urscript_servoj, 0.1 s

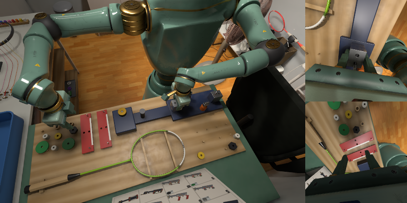R joints 101 98 -87 101 -127 115 67, 363 -565 193, 0 1 -100, -98 19 0, 53. L joints 102 -8 -107 95 115 -86 38, 359 -104 83, 0 1 -100, -100 1 0, 40. Torso joints 264. Base. Camera 658 -339 733, -46 16 -87, 28 96 3
servoj([1.7641, 1.7032, -1.5166, 1.7661, -2.2164, 1.9998, 1.1620]) # right
rq_move(132) # right
servoj([1.7749, -0.1452, -1.8745, 1.6528, 2.0011, -1.5097, 0.6572]) # left
rq_move(162) # left
set_torso([0.264])
set_base([0.000, 0.000, 0.0000])

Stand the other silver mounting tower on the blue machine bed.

servoj([1.7657, -0.1475, -1.8809, 1.6516, 1.9883, -1.5032, 0.6594]) # left
rq_move(252) # left
set_base([0.000, 0.000, -0.0003])
